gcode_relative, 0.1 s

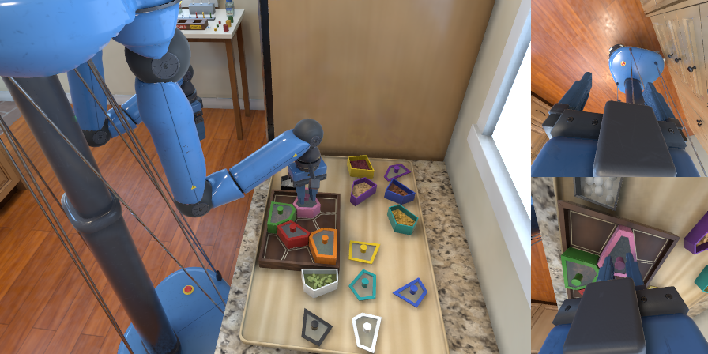R 382 -286 78, 0 1 -100, 94 -34 0, 24. L 300 216 87, 0 0 -100, 0 -100 0, 94. Base. Camera -165 -874 882, 42 61 -67, 79 -61 -5

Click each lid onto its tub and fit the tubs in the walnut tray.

T1 G91 G1 X0.0 Y0.0 Z0.0 A0.0 B0.0 C0.0 S31.3
